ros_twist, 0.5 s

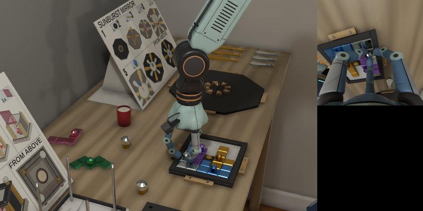R 431 69 32, 1 2 -100, 44 -90 -1, 21, tips 0 -19 147, 16 9 147, -17 9 146. Base. Camera 484 994 671, 2 -88 -48, -100 -2 1

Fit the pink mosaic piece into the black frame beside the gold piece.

twist: {linear: {x: 0.001, y: -0.002, z: 0.105}, angular: {x: -0.01, y: -0.06, z: 0.08}}
gripper: {position: 0.039}
thumb: {thumb_x: 0.000, thumb_y: -0.018, thumb_z: 0.000}
index: {index_x: 0.016, index_y: 0.010, index_z: 0.000}
middle: {middle_x: -0.013, middle_y: 0.010, middle_z: 0.000}
cmd_vel: {linear: {x: 0.000, y: 0.000}, angular: {z: 0.000}}
